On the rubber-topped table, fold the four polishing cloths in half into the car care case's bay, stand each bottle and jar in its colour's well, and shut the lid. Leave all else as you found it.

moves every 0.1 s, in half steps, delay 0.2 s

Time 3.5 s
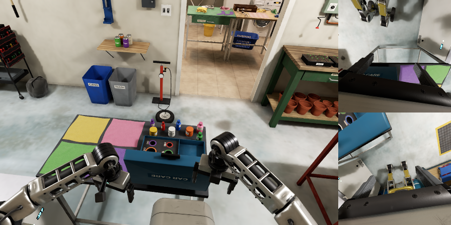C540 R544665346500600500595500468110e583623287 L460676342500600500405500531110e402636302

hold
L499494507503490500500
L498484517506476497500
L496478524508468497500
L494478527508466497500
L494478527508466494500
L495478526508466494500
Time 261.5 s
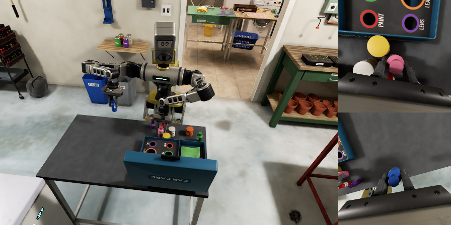C540 R419714511495597475401500517033e367677570 L496750492491594468403499525041e556660483

B502500507
B501500504
hold
B500500503
B501500506
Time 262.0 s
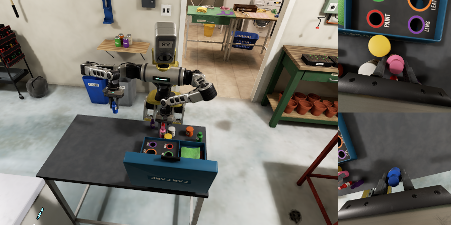C540 R420714507496597475401500514033e367677565 L499751491492595468402499522041e559660484

B503500510
B504500513
B504500515
B503500514
B502500511
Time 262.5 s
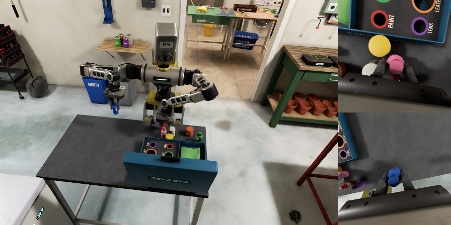C540 R422714504497597474401500511033e368677561 L501751490493594468402499519041e561660484

B501500507
hold
hold
L500500500500500500500
L499496501
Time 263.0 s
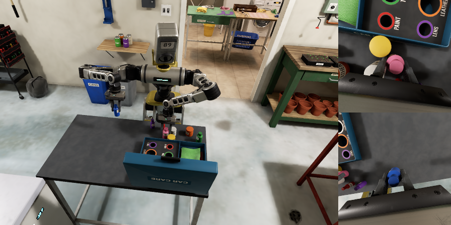C540 R425714501498597474400500508033e368677555 L504750488494594468401500516041e564660486

L494492503
L493486504
L493480504
L493472502
L493460499
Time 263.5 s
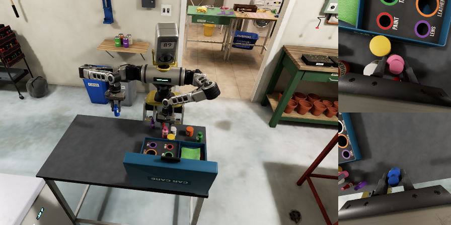C540 R425714501498597475400500508033e368677555 L503749489494594468401500516041e564659486

L494450495
L494444492e513462518
L493448487e512466517
L492456485e512476514
L491466475500502500500e509486508
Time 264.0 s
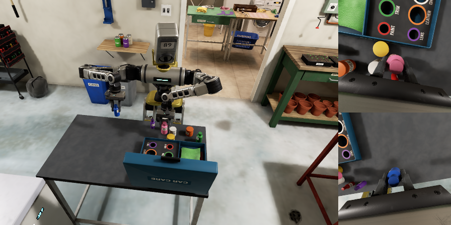C540 R425714501498597474400500508033e368677555 L501736488494594468401500516041e566652489

L486474462e504492504
L480480448500502500500
L477482434500504500500
L477484423
L475488419499504501500
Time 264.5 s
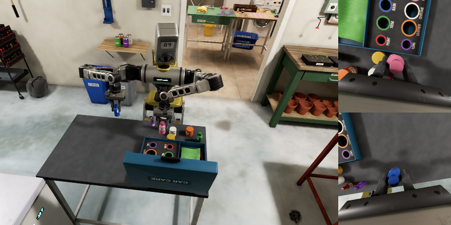C540 R425714501498597475400500508033e368677555 L497729478494595468402500518041e567648491

L475492419499504501500
L476494420499504501500
L478498424500504500500
L480502428499504499500e469516490
L479504426497504500500e469518490
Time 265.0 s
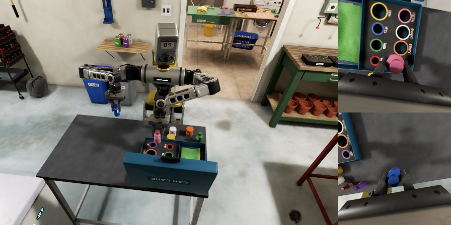C540 R425714501498597474400500508033e368677555 L491726456492595468402499521041e564653488

L479504423499504501500e467524488
L479506423
L481508427500504500500
L482508431
L483510437497502500500
